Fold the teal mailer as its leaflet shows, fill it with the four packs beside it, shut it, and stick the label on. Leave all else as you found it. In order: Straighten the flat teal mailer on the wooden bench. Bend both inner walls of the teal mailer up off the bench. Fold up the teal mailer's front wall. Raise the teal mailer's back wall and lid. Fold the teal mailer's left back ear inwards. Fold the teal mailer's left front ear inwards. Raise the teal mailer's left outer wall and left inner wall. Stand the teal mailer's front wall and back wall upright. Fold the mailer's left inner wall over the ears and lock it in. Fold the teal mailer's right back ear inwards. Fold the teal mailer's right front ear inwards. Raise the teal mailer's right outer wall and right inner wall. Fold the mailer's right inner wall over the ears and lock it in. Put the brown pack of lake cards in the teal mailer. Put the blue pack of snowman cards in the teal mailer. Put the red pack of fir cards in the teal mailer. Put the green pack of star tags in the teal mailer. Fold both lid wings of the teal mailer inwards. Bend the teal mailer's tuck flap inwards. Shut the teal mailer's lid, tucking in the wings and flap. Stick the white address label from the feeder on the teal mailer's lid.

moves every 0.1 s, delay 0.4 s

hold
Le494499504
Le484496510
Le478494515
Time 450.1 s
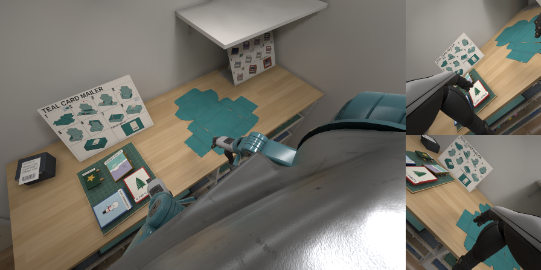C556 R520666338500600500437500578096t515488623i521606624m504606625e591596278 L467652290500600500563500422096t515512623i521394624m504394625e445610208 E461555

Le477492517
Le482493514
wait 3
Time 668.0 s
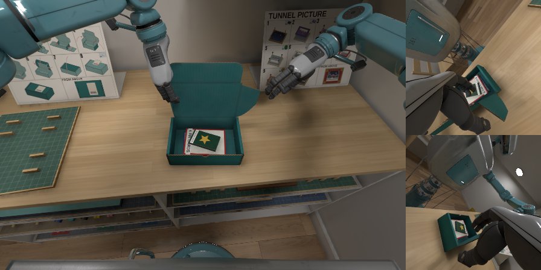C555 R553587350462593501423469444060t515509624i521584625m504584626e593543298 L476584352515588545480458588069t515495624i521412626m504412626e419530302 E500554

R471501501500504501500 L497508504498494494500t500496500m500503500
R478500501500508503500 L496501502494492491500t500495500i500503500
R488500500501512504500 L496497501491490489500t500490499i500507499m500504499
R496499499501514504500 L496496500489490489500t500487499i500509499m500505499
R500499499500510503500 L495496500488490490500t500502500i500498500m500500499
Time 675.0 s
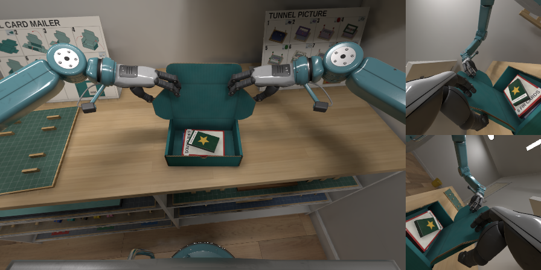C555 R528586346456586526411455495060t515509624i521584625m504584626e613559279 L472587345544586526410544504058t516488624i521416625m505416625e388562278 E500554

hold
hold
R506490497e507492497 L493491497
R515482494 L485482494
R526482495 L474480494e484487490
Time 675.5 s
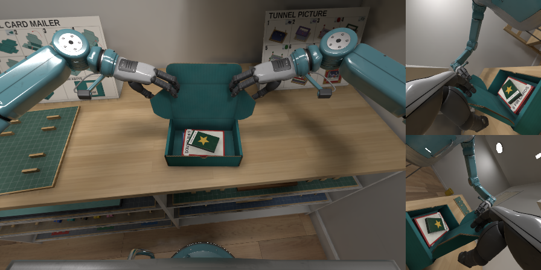C555 R530587347456588519411460480060t515509624i521584625m504584626e607559285 L471587347544588519411541519059t515490624i521416625m505416625e394561284 E500554

R535489497 L466486495
R539498500 L461490495
R540506501 L460492492
R540509501 L460491491
R537509501 L463492491
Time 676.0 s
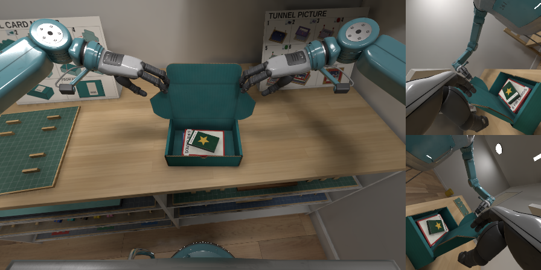C555 R537581346456588519411460480060t515509624i521584625m504584626e611555283 L463581345544588520410540518059t515490624i521416625m505416625e390558282 E500554

R523506501 L477495494
R508503501
hold
hold
hold
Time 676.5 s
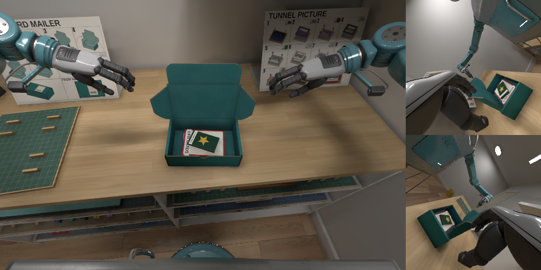C555 R558584346456588519411459480060t515509624i521584625m504584626e616555277 L443576341544588520410541518059t515490624i521416625m505416625e381555273 E500554

hold
R500500500 Lt505499501i500496500m500499500
Lt531482499i501481497m499488502
Lt551458487i503463489m499464498
Lt550436468i504454480m500450491
Lt520427455i504465481m500451482
Lt491440459i503476481m501470483
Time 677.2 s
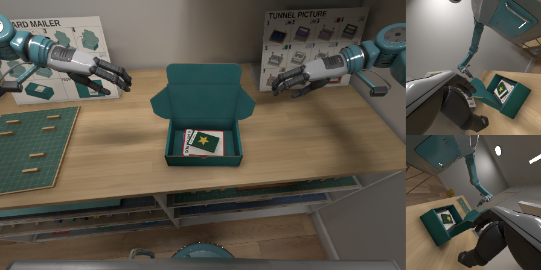C555 R558584346456588519411460480060t515509624i521584625m504584626e616555277 L442576340544588520410540518059t516490624i521416625m505416625e380555273 E500554

Lt482465476m500486489
Lt488488492i501493493m500491491
Lt493497500i500497497m500493493
L501495492500494498500t497499500
L503486477499482495500e472488460
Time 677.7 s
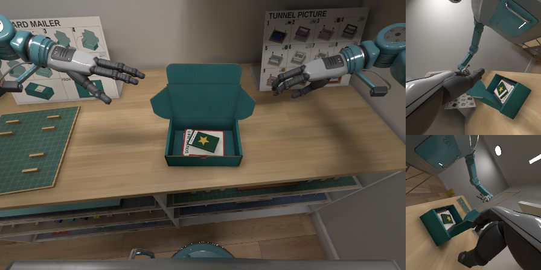C555 R558584346456588519411460480060t515509624i521584625m504584626e616555277 L443576340544588520410540518035t571410583i526364604m504357612e380555273 E500554

L506481469498474493500t499499500
L512483470498471492500
L516489481498474492500
L518497492499479493500
L519501500499483494500
